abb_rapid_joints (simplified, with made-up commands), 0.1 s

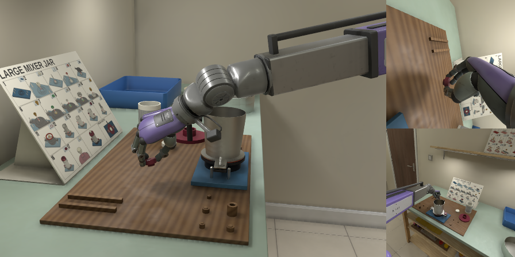R joints -14 78 193 -34 -41 4, 825 114 79, 17 -49 -85, 95 32 0, 16, tips 14 34 121, 24 70 123, 6 61 122, -8 29 69, -16 30 60. Torso joints 694. Base. Camera 707 933 406, 3 -95 -30, -100 -4 2
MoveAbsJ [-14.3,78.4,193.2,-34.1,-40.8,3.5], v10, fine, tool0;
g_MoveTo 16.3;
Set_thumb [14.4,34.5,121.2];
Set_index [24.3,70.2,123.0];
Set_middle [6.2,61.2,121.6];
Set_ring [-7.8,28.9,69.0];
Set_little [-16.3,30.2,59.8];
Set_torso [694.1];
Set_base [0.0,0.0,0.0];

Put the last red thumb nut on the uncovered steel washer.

MoveAbsJ [-14.2,79.0,136.5,-30.7,-39.9,-1.4], v1500, fine, tool0;
g_MoveTo 1.4;
Set_thumb [17.4,46.5,117.2];
Set_index [22.6,59.9,120.9];
Set_middle [6.4,59.0,121.0];
Set_ring [-7.8,27.9,65.0];
Set_little [-16.3,30.2,57.8];
